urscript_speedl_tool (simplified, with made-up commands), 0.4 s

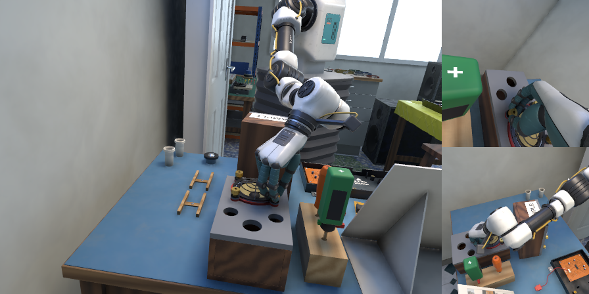R 141 319 564, 0 100 0, -79 0 -62, 7, tips 13 36 123, 23 58 125, 5 58 124, -10 43 56, -22 41 51. Base. Camera 456, 2 36 93, 100 -7 0

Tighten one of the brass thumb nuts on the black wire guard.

speedl(in_tool([0.000, 0.000, 0.000, 0.00, 0.00, 0.00]), a=5)
rq_move(232)
set_thumb([-0.023, -0.079, 0.036])
set_index([0.007, 0.043, 0.014])
set_middle([0.000, 0.037, 0.016])
set_ring([0.000, 0.000, 0.000])
set_little([0.000, 0.000, 0.000])
set_base([0.000, 0.000, 0.000])
